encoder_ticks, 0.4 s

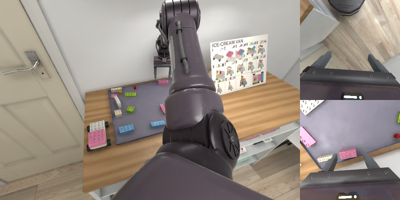R joints -43 130 -45 59 10 59 -173, 349 -750 72, -1 1 -100, 88 47 0, 75. L joints 121 22 -115 93 -76 28 159, 504 89 140, 0 0 -100, 0 100 0, 110. Torso joints 629. Base. Head -63 43. Camera 93 -77 546, 33 -65 -69, -89 -45 0
1557,3525,1535,2720,2161,2716,85,75,3422,2293,741,3106,1186,2362,3854,110,629,0,0,2048,1332,2538

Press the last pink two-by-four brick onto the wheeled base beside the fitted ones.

1488,3494,1534,2651,2267,2718,83,75,3422,2294,740,3107,1186,2362,3853,110,630,0,0,2048,1332,2538
